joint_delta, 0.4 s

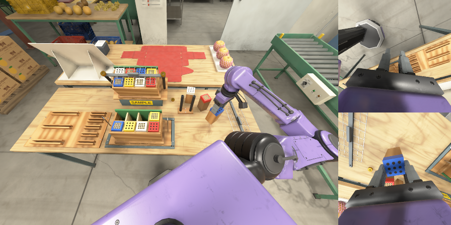R joints 121 123 67 136 -51 -131 59, 282 -445 166, 0 1 -100, -7 100 1, 52. L joints 129 99 84 131 3 -164 41, 309 383 322, 0 0 -100, 94 35 0, 26. Torso joints 769. Base. Head -31 57. Camera 111 -36 665, 47 -28 -83, -51 -86 0

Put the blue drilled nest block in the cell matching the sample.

R424309704483751420779495 L500500501500501499500500 B500500500
